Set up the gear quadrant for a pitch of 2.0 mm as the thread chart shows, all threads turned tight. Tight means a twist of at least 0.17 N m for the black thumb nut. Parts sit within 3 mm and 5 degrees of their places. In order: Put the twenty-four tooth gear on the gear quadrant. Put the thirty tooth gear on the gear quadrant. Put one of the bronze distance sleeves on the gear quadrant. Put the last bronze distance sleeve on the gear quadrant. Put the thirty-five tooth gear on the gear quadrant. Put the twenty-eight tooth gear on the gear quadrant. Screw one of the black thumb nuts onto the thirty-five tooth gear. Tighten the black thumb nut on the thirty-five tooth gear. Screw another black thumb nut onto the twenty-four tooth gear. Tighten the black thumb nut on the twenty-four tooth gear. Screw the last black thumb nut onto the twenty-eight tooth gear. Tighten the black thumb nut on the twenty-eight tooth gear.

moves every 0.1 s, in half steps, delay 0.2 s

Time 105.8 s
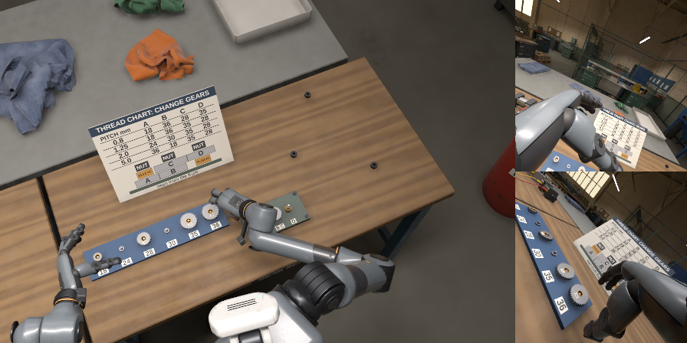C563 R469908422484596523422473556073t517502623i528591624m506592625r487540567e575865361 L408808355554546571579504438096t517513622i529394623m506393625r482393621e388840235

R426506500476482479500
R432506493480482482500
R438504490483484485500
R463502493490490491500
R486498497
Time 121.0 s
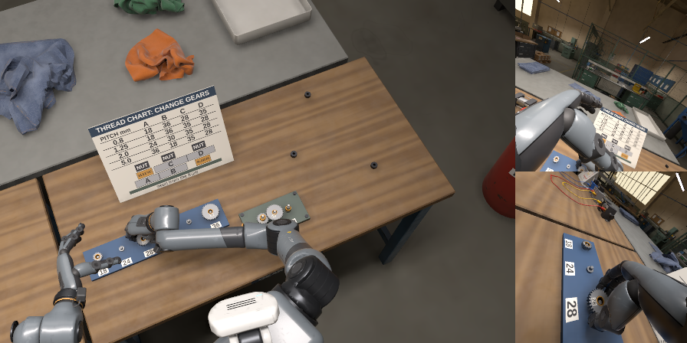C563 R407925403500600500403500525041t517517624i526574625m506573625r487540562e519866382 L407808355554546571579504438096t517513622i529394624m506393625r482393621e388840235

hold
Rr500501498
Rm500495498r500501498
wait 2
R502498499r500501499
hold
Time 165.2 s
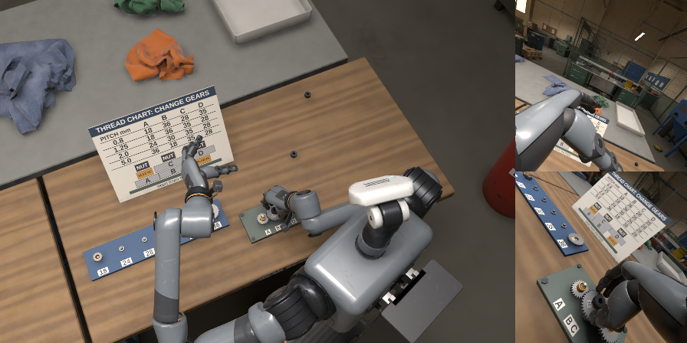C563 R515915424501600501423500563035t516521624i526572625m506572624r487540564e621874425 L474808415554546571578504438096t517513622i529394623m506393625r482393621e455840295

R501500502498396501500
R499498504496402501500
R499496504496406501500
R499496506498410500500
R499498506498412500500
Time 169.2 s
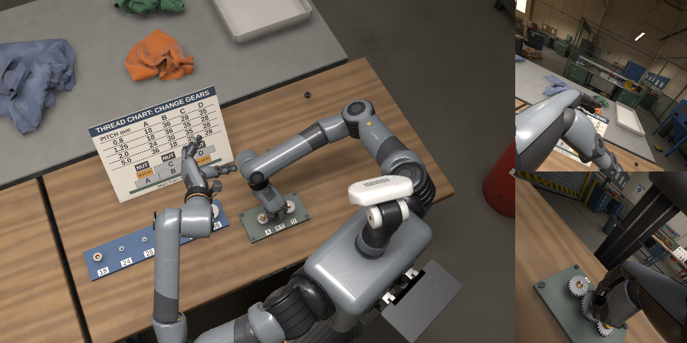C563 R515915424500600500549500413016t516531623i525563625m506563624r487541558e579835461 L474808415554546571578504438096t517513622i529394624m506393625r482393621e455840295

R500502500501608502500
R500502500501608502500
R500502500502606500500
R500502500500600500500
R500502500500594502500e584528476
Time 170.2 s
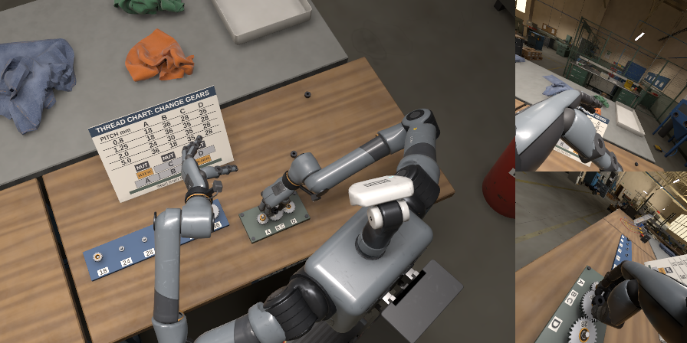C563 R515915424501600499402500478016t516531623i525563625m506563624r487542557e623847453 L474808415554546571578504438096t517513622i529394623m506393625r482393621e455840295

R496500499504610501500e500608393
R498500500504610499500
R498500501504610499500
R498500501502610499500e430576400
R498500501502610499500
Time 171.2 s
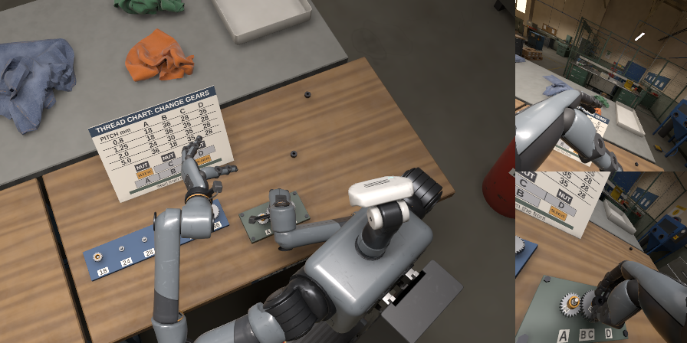C563 R515915424499600500520500598016t516530623i525563624m506563624r487542557e599885401 L474808415554546571578504438096t517513622i529394624m506393625r482393621e455840295

hold
hold
R500500500500498500500t501507498i500497499m500498499
R500500500500496500500t500502500i500499500m500499500
R500500500500490500500t500499500i500501500m500501500
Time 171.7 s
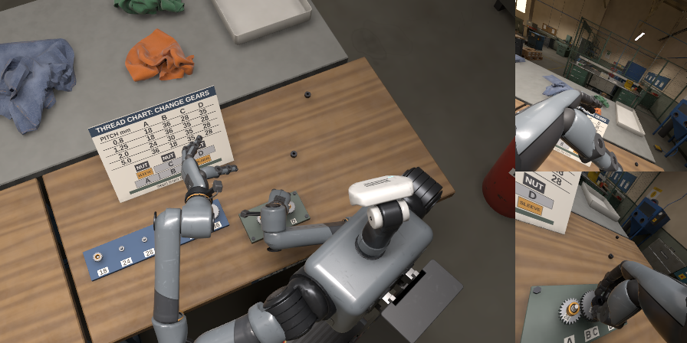C563 R515915424500600500527500596016t516530623i525563625m506563624r487542557e597885399 L474808415554546571578504438096t517513622i529394624m506393625r482393621e455840295

R500500500500480500500t500499500i500501500m500502500
R500500500500460500500t500498500i500502500m500503500
R502500499500438500500t500498500i500503500m500503500e557490553
R502500499500416500500t500493500i501507500m500506500r500499502
R502500500498402500500t500494500r500499505
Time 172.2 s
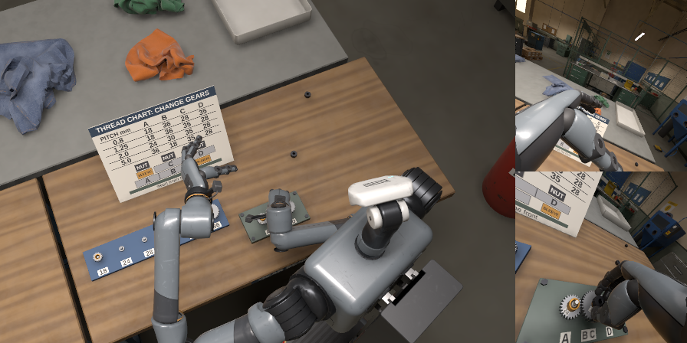C563 R515915424500600500497500600022t516528623i525566625m506566624r487542557e604884406 L474808415554545571578504438096t517513622i529394623m506393625r482393621e455840295

R502500500498396500500r500498506e584450593
R502500500498394501500m500502501r500499506
R502500500498394501500t501499500i500501500r500500505
R500498500498394501500e544412602
R500498500498394501500
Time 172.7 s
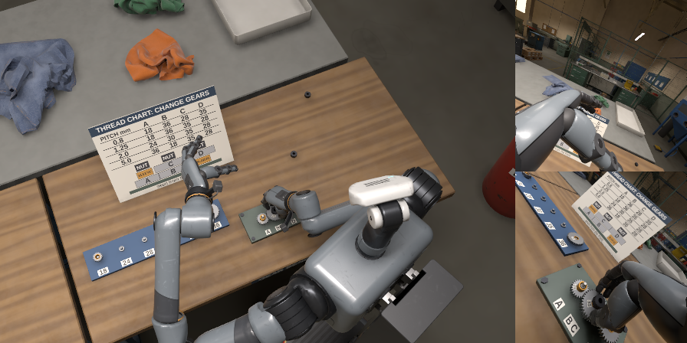C563 R515915424501600501417500556034t516522623i526572625m506572625r487540565e624870430 L474808415554545571578504438096t517513622i529394624m506393625r482393621e455840295

R501498502498394501500
R501498504496400501500
R499498504496406501500
R499498504498410501500
R499498506498412500500
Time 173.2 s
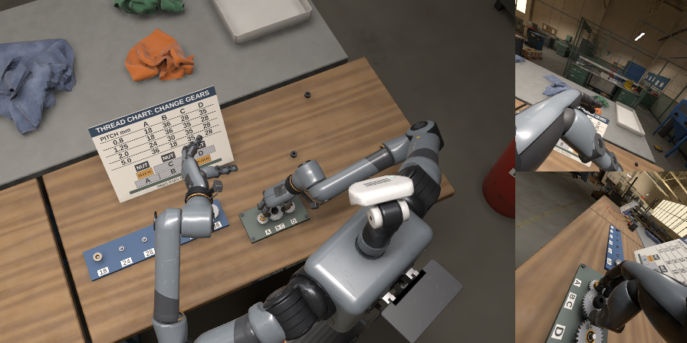C563 R515915424500600501404501473034t517522623i526572625m506572625r487541566e624849451 L474808415554546571578504438096t517513622i529394624m506393625r482393621e455840295

R499498506499410498500e421450536
R498498501498404500500
R497496497496400499500
R497496497496396499500
R497496497499394498500
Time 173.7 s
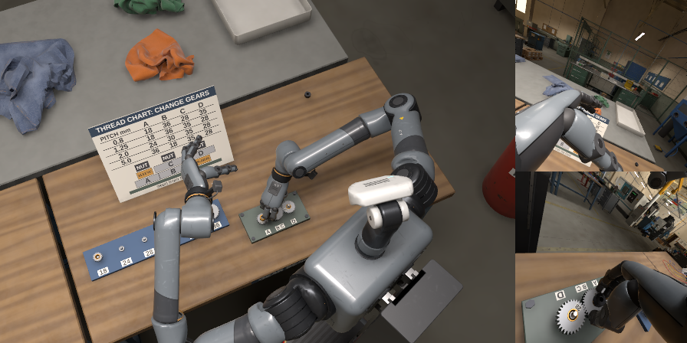C563 R515915425499600501467501406034t517522623i526572625m506572625r487541566e601833464 L474808415554546571578504438096t517513622i529394623m506393625r482393621e455840295

R497498497499392498500
R498498500499392498500e401500483
R498498500500392498500
R499498498500392498500
R499498498500392498500e426494473
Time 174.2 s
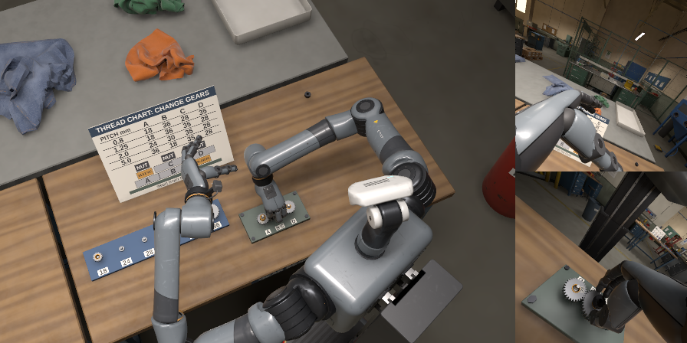C563 R515915424499600500560500420034t517522623i526572625m506572625r487541566e577835460 L474808415554546571578504438096t517513622i529394623m506393625r482393621e455840295

R499498498502394500500
R499500498502394500500e447482481
R500500498500406498500
R500498500502444499500
hold
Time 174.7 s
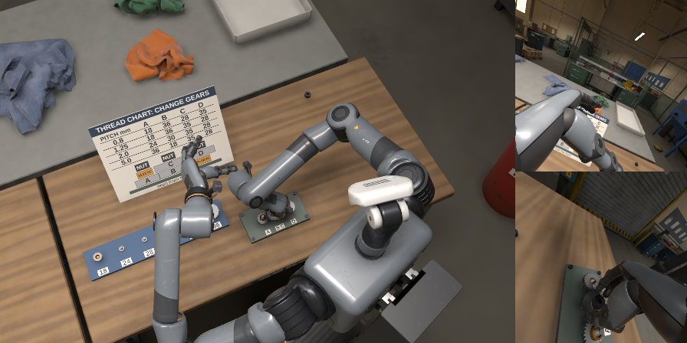C563 R515915424500600499600500496034t517522623i526572625m506572625r487541566e564833456 L474808415554546571578504438096t517513622i529394623m506393625r482393621e455840295

hold
Ri500499500m500498500
R500500500500502500500t500506500i499493500m500493500
R500500498500504500500t500511500i499488500m500488500
R500500498500506500500t500511501i499492500m500494500
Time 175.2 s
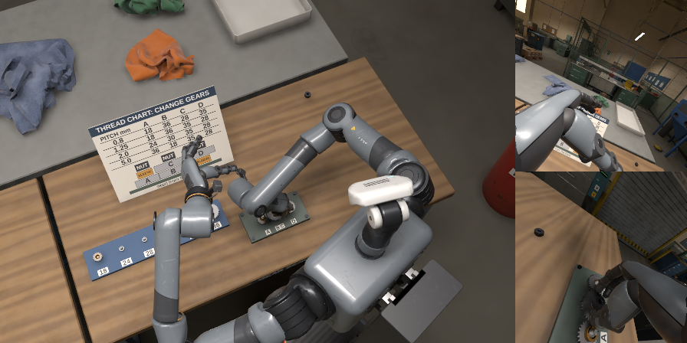C563 R515915424500600500599500511031t517522623i526570625m506570625r487541566e561831455 L474808415554546571578504438096t517513622i529394623m506393625r482393621e455840295

R500500500500506500500t500503501i499494500m500494500
R500500500500508500500t500500499i500498499m500499499
R502500500500514500500t501505497i500496498m500496498r500500498
R500500500500518500500t501511496i500495498m500495497r500500497
R500500500500528500500t501512497i500495498
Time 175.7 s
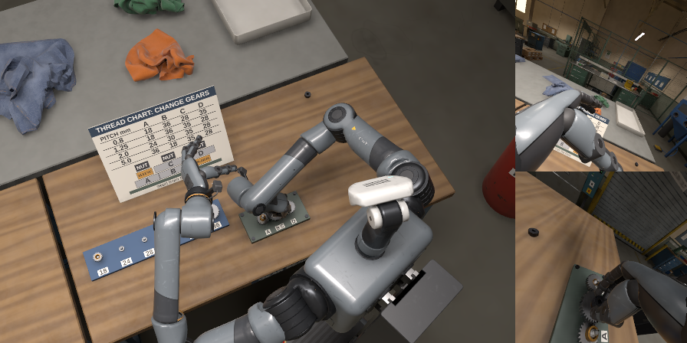C563 R515915424500600500600500505019t517528624i525563625m506562625r487541566e561832455 L474808415554546571578504438096t517513622i529394624m506393625r482393621e455840295

R500498500500540500500t501512497i499493498m500495498r500500497
R500498500500562500500r500500497
R500498500500584500500t502511497m500494498e539506516
R500498500500598500500r500500497
R500500500500604500500
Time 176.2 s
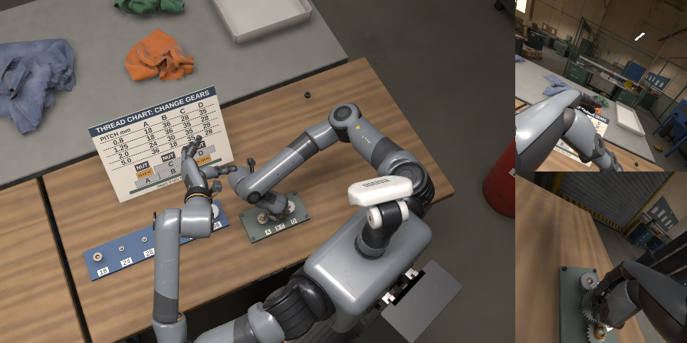C563 R515915424500600500593500464016t516530623i525562624m506562624r487541562e565834456 L474808415554546571578504438096t517513622i529394623m506393625r482393621e455840295

R500500500500608502500e582506525
R500500500500608502500r500501498
R500500500500608500500e592494519
R500500502500608500500
R500500502501608502500t502511497m500495498r500501498
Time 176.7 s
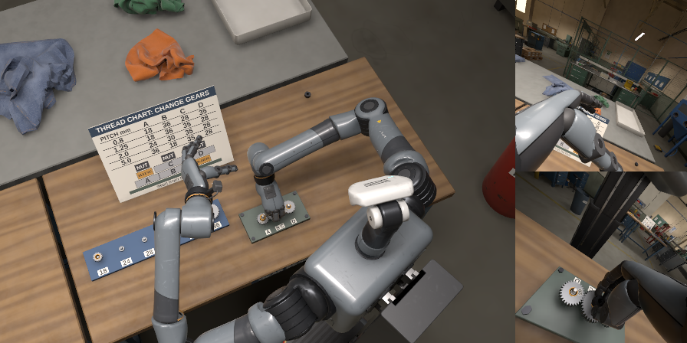C563 R515915424500600500521500402016t516530623i525562624m506561624r487541558e584835462 L474808415554545571578504438096t517513622i529394624m506393625r482393621e455840295

R501500502501608502500
R502500500501600502500
R500500500500594500500e582526477
R500500500500590502500
R500500498501590502500
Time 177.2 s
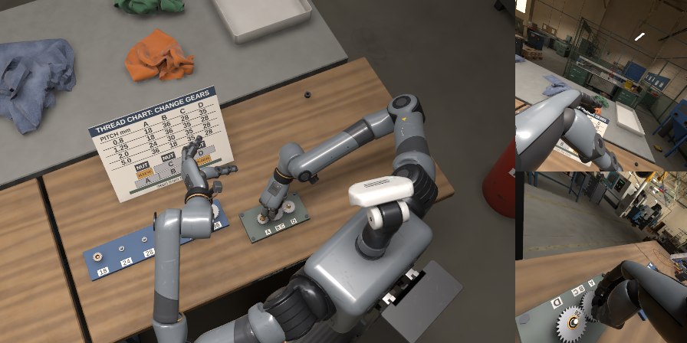C563 R515915424502600500425501434016t517530623i525563624m506561624r486542556e612835462 L474808415554545571578504438096t517513622i529394623m506393625r482393621e455840295

R501500496504592501500e563592429
R499500498504598501500
R499500498504606501500
R499500498504610501500
R500500500504610501500
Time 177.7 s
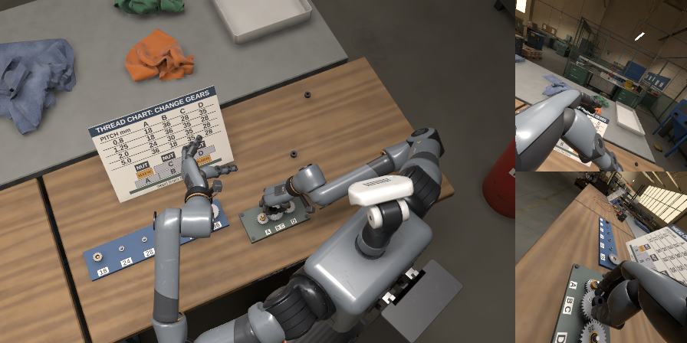C563 R515915424501600499400501507016t516530623i525562624m506561624r486542556e625853448 L474808415554546571578504438096t517513622i529394623m506393625r482393621e455840295

R500500500502608500500e454584398
R498500500502608499500
R498498500502610499500
R500498500502610499500e406546406
R498498500503608497500
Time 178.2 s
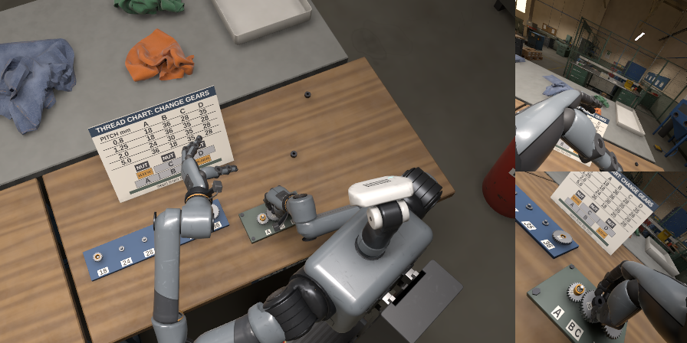C563 R515915424499600499463501593016t516529623i525562624m506561624r486542556e614881414 L474808415554546571578504438096t517513622i529394624m506393625r482393621e455840295

R499498498503596497500
R500498498502556499500t503513497m500496499
R500498498500518498500
hold
hold
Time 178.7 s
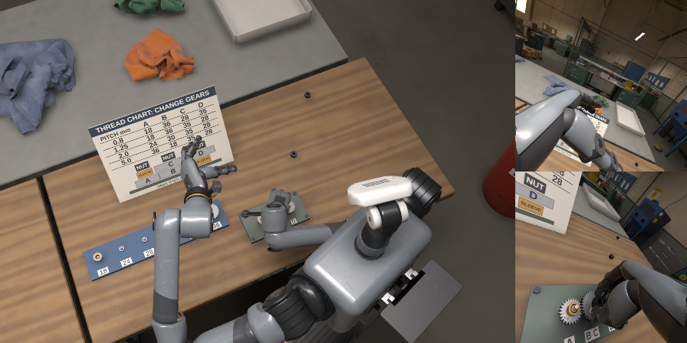C563 R515915424500600500528500596016t516529623i525562624m506561624r486542556e597885399 L474808415554546571578504438096t517513622i529394623m506393625r482393621e455840295

R499498498500498500500t502508498i500496499m500497499
R499498498500494500500t500502500i500499500m500499500
R499498498500488500500t500499500i500501500m500501500
R500498498500480500500t500498500m500501500
R500500498500460500500t500498500i500501500m500502500e534496535
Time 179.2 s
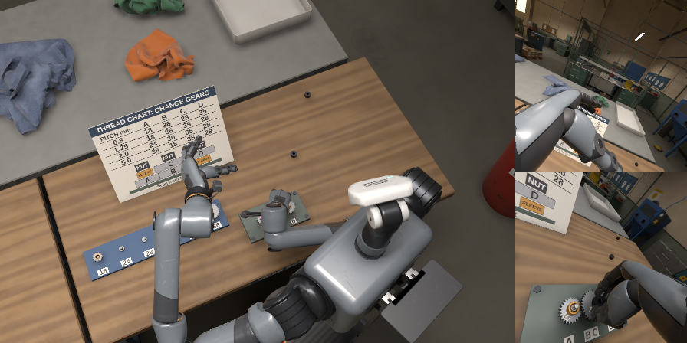C563 R515915424500600500523500597018t517529623i525564625m506562625r486542556e598885399 L474808415554546571578504438096t517513622i529394623m506393625r482393621e455840295

R500500500500438500500t500497500i500502500m500502500
R500500500500418500500t500493500i501507499m500509499r500499503
R502500500498402500500t500495500i501507500m500509499r500498506e584464585
R502500500498396501500m500506500r500498508
R502500500498394501500e576436598
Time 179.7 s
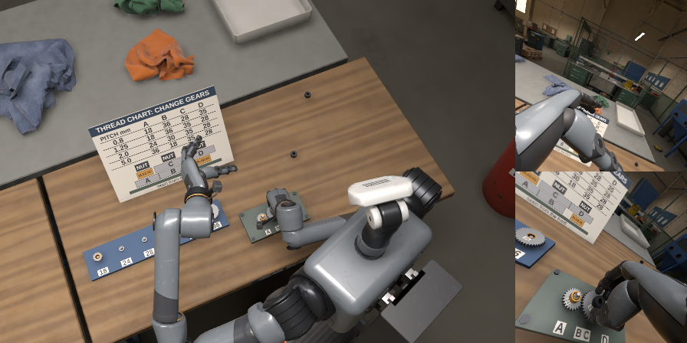C563 R515915424501600500471500596029t517523623i526569624m506569624r487542558e608883410 L474808415554545571578504438096t517513622i529394624m506393625r482393621e455840295

R502500500498394501500r500500504
R501500502498394501500r500500503
R501498502498394501500e521402604
R501498502498394501500
R501498504498400501500
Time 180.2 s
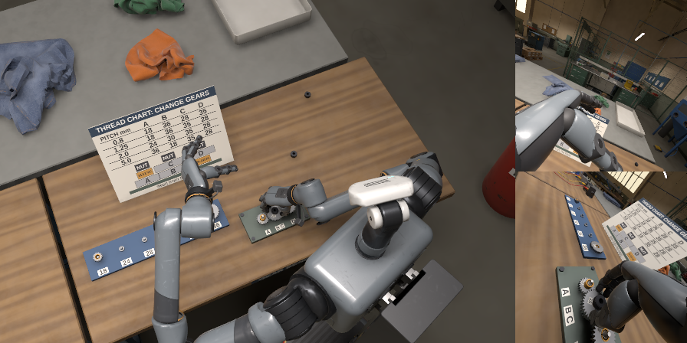C563 R515915424501600501402501518034t517522623i526572625m506572625r487540566e626861441 L474808415554545571578504438096t517513622i529394623m506393625r482393621e455840295

R499498506498406501500
R499498506498412500500
R499498506498412500500
R499498504498410500500
R498498501498406500500
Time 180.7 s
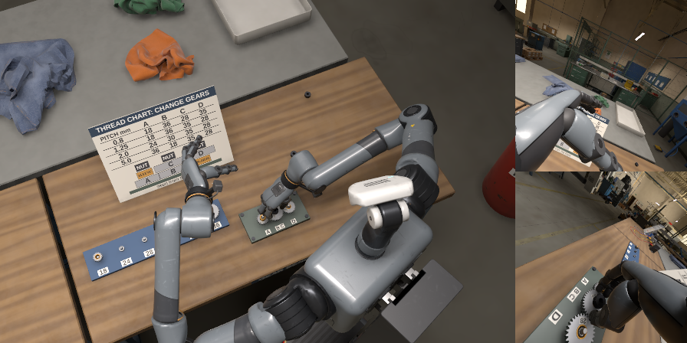C563 R515916424500600501423501436034t517522623i526572625m506572625r487540567e613835461 L474808415554546571578504438096t517513622i529394624m506393625r482393621e454840295

R496496499497400497500
R496496499497396497500
R496496499498394500500
R496498499498392500500
R496498499500392498500
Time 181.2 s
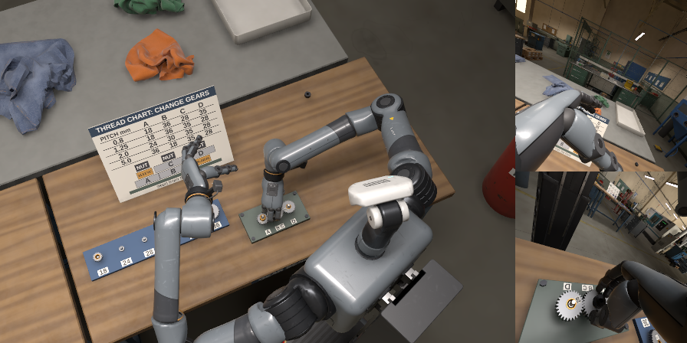C563 R515915424499600500495500400034t517522623i526572625m506572625r487540567e596833464 L474808415554546571578504438096t517513622i529394623m506393625r482393621e454840295

R499498498500392498500e409498477
R499498498500392498500
R498498500502394499500
R498498500502394499500e437484478
R500498500502392499500
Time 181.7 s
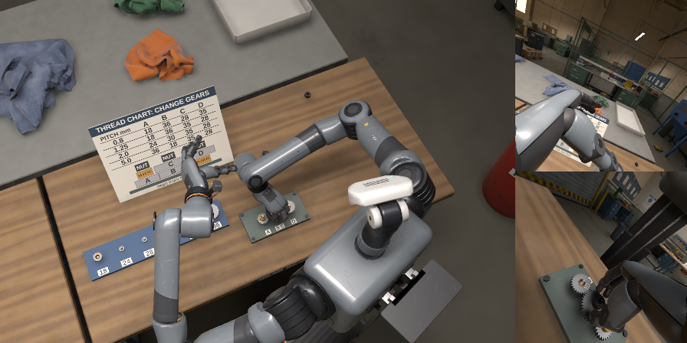C563 R515915424499600499587500450034t517522623i526572625m506572625r487540567e569835458 L474808415554546571578504438096t517513622i529394624m506393625r482393621e455840295

R500498500502406499500
R498498500502446499500
R498500500500482500500
R500500500
hold
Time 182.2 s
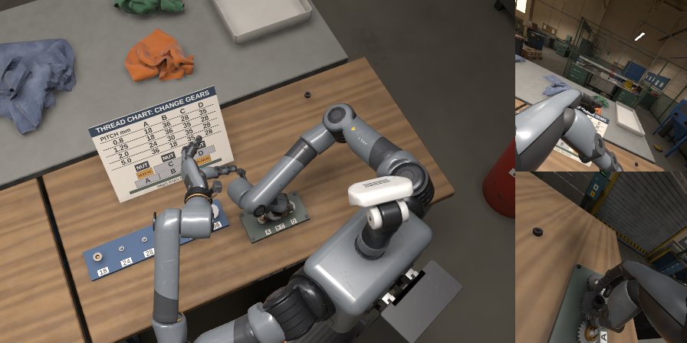C563 R514915424500600500599500511034t517522623i526572625m506572625r487540567e561832455 L474808415554545571578504438096t517513622i529394623m506393625r482393621e455840295

Rt500503500i500495500m500496500
Rt500509500i499490500m500490500
R500500500502502500500i499491500m500491500
R500500500502504500500t500504499i500498499m500498499r500500499
R502500500500506500500t500498500i500497499m500497499r500500501
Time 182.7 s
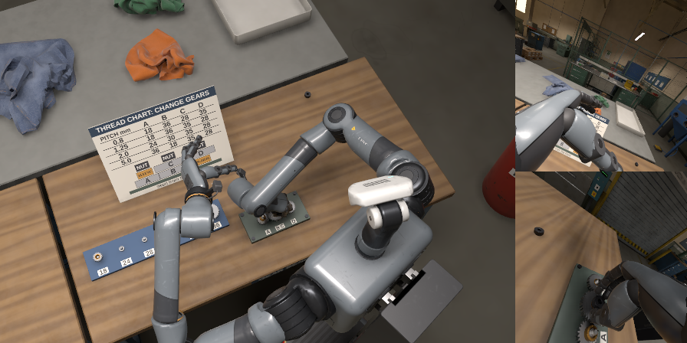C563 R515915424500600500599500511023t517527623i525566625m506566625r487540567e561832455 L474808415554546571578504438096t517513622i529394623m506393625r482393621e455840295

R502500500500508500500t500501499r500501500
R500500500500510500500t501507499i500494499m500495499r500500498
R500498500500514500500t501513497i499493498m500494498r500500497
R500498500500520500500r500500497
R500500500500530500500r500500497
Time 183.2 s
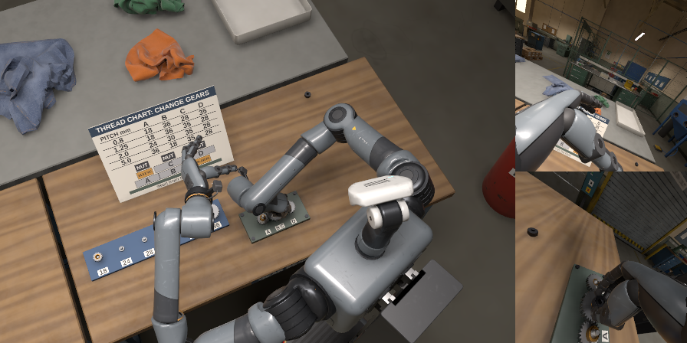C563 R515915424500600500600500502017t516529623i525562624m506562624r487540565e562832455 L474808415554546571578504438096t517513622i529394623m506393625r482393621e455840295

R500500500500544500500t502511497i499493498m500494498r500500497
R500500500500566500500r500500497e526506511
R500500500500586500500r500500497
R500500500500600500500
R500500500500606500500r500501497e570508524
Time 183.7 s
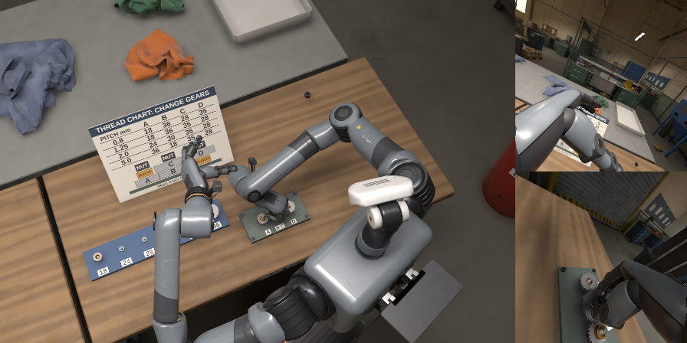C563 R515915424500600501588500453016t517530623i525562624m506562624r487541560e568834457 L474808415554546571578504438096t517513622i529394624m506393625r482393621e455840295

R500500500500608500500
R500500500500608502500e589496522
R500500502500608502500r500501499
R500500502500608502500
R500500502502608500500
